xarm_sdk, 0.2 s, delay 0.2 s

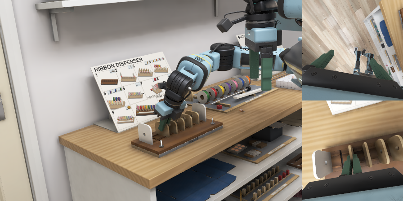R 654 -130 59, 34 -35 -87, -70 -71 1, 5. L 393 284 319, 0 0 -100, 0 -100 0, 110. Base. Camera 581 1113 523, 8 -96 -28, -99 -6 -8
right.set_servo_cartesian([653.6, -130.2, 58.7, 179.4, -29.4, -44.2])
right.set_gripper_position(42)
left.set_servo_cartesian([393.0, 284.0, 319.5, -180.0, 0.0, 0.0])
left.set_gripper_position(850)
base.move(0.0, 0.0, 0.0)

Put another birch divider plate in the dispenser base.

right.set_servo_cartesian([653.6, -130.2, 52.7, 179.3, -29.5, -44.3])
right.set_gripper_position(3)
left.set_servo_cartesian([393.1, 284.0, 319.3, -180.0, 0.0, 0.0])
base.move(0.0, 0.1, 0.0)
